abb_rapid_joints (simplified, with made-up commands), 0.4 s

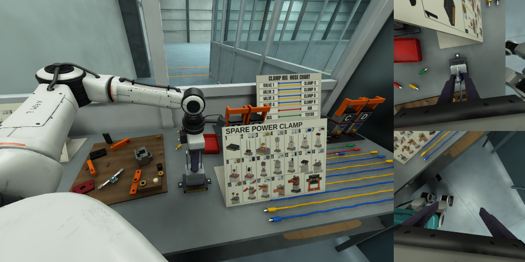R joints 142 76 -99 128 -52 114 -120, 260 -310 327, 0 0 -100, 0 -100 0, 128. L joints 108 57 -112 112 97 -80 7, 422 267 125, 0 0 -100, -71 -70 0, 27. Torso joints 376. Base. Head 36 36. Camera 141 51 541, 65 48 -59, 59 -81 0
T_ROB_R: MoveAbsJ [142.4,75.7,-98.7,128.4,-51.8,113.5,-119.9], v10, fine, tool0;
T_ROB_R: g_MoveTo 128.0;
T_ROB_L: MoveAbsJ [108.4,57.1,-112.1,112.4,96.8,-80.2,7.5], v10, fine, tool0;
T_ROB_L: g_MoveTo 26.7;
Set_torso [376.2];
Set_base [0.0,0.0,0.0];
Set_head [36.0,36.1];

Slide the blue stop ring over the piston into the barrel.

T_ROB_L: MoveAbsJ [107.1,57.0,-112.5,112.4,95.5,-79.0,7.7], v30, fine, tool0;
T_ROB_L: g_MoveTo 0.0;
Set_head [36.1,36.1];
